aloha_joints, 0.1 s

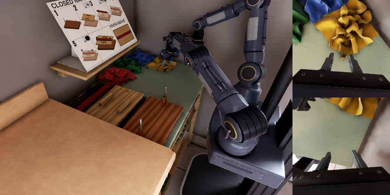R joints 19 14 -3 101 -21 59 -32, 402 -400 102, 0 0 -100, 34 -94 0, 60. L joints -44 85 9 24 -25 64 8, 559 -313 65, 27 -26 -93, -69 -72 0, 42. Torso joints 438. Base. Camera 161 797 680, 35 -71 -61, -89 -45 1
[-0.775, 1.490, 0.153, 0.426, -0.443, 1.114, 0.141, 0.38, 0.336, 0.248, -0.056, 1.757, -0.365, 1.024, -0.563, 0.55, 0.438, 0.000, 0.000, 0.000]

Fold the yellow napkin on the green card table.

[-0.788, 1.560, 0.162, 0.302, -0.439, 1.156, 0.099, 0.38, 0.336, 0.248, -0.056, 1.757, -0.365, 1.025, -0.563, 0.55, 0.438, 0.000, 0.000, 0.000]
